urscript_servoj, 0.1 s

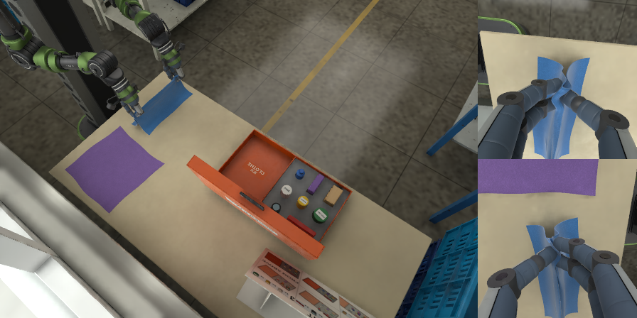R joints -18 -6 114 -12 -69 -162, 468 -117 896, -1 0 -100, -100 -1 1, 0, tips 0 -9 145, 12 4 147, -12 2 147. L joints -19 -6 113 -13 -70 -160, 470 111 895, -1 0 -100, 100 1 -1, 0, tips 0 10 145, 12 -3 147, -12 -1 147. Torso joints 690. Base. Camera 1244 -473 1964, -27 37 -89, 79 61 1
servoj([-0.3132, -0.1118, 1.9819, -0.2040, -1.2067, -2.8283]) # right
rq_move(255) # right
set_thumb([0.000, -0.009, 0.145]) # right
set_index([0.012, 0.004, 0.147]) # right
set_middle([-0.012, 0.002, 0.147]) # right
servoj([-0.3305, -0.1022, 1.9720, -0.2258, -1.2156, -2.7974]) # left
rq_move(255) # left
set_thumb([0.000, 0.010, 0.145]) # left
set_index([0.012, -0.003, 0.147]) # left
set_middle([-0.012, -0.001, 0.147]) # left
set_torso([0.690])
set_base([0.000, 0.000, 0.0000])

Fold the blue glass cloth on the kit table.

servoj([-0.3362, -0.1629, 2.0829, -0.2176, -1.2645, -2.8180]) # right
set_thumb([0.000, 0.013, 0.133]) # right
set_index([0.012, -0.013, 0.138]) # right
set_middle([-0.012, -0.016, 0.138]) # right
servoj([-0.3547, -0.1573, 2.0761, -0.2397, -1.2652, -2.7845]) # left
set_thumb([0.000, -0.012, 0.134]) # left
set_index([0.012, 0.014, 0.138]) # left
set_middle([-0.012, 0.017, 0.137]) # left
set_base([0.000, 0.000, -0.0001])
